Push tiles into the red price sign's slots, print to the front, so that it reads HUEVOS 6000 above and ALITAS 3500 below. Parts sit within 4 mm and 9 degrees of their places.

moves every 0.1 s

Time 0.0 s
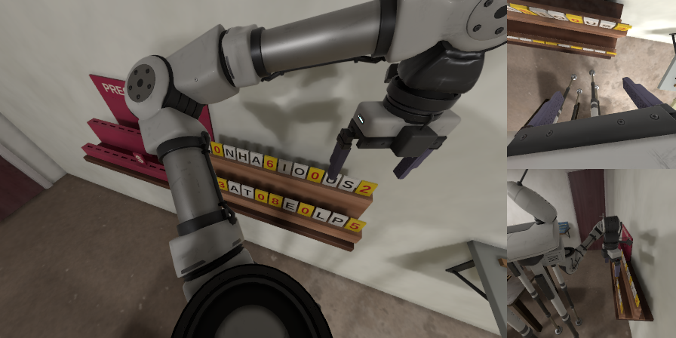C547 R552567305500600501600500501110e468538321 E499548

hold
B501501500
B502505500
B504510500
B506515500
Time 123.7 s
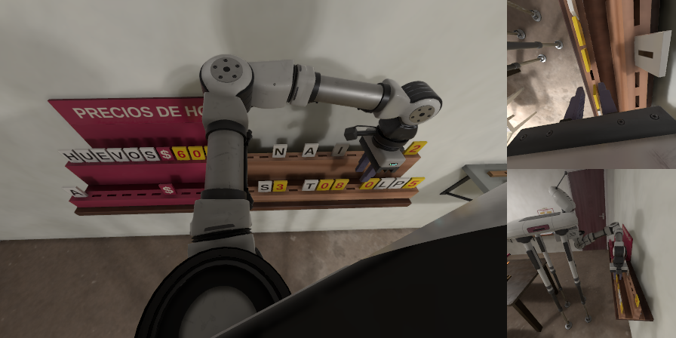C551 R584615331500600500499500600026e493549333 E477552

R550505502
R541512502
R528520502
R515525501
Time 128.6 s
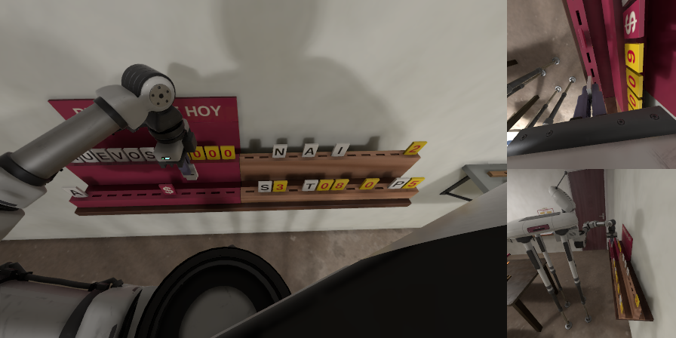C551 R455604328501600499499501600005e406560253 E477552

R446499499501500500500e500498469
R445499499e500504475
R444501498e500507480
R445501498
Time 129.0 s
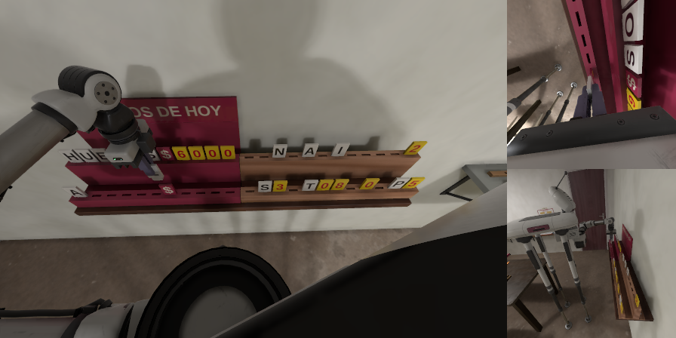C551 R431604328501600500499500600005e405561241 E477552

R446500499e502495487
R445500499e503488490
R445500498e502493494
R445502498
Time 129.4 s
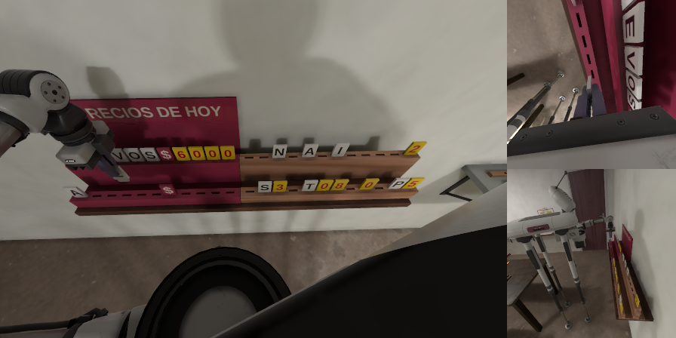C551 R407604327501600500499500600005e406559237 E477552

R445505499
R448511500
R452519500
R463526500
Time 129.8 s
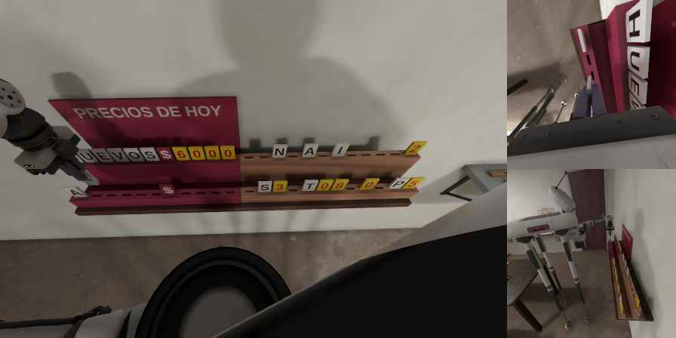C551 R384609327501600499499501600005e405562239 E477552

R477531500
R490529501
R497522501
R500513501
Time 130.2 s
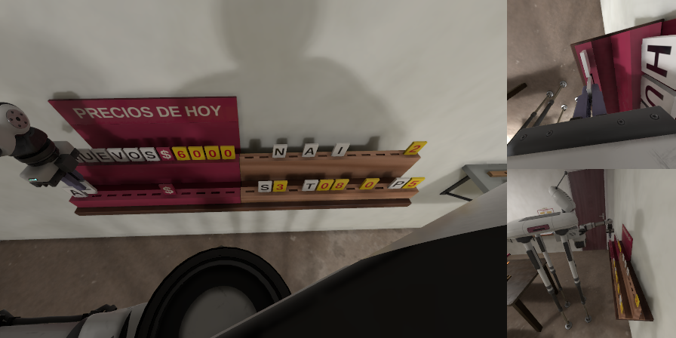C551 R378620326500600499499501600005e404568240 E477552

hold
R501501500
hold
hold
R500501500
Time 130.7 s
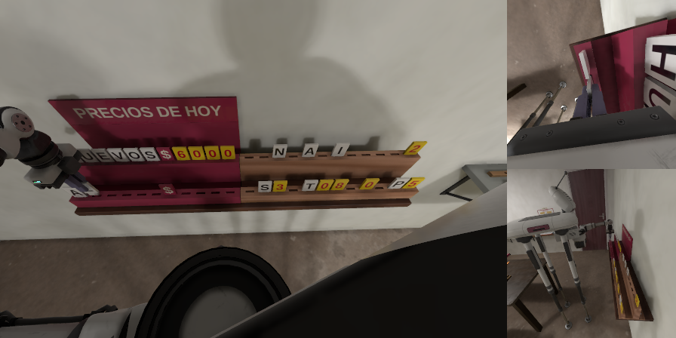C551 R378622327500600500499500600005e404569240 E477552

R500502499
R500505499
R500508500
R500510500
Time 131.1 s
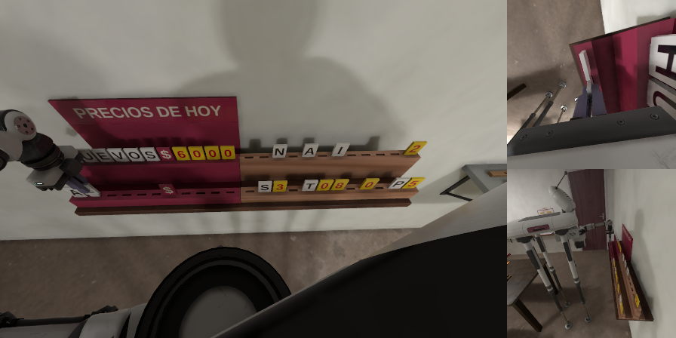C551 R378624326500600500499500600005e404570240 E477552

R500511500
R500512500
R500512500
R500509500
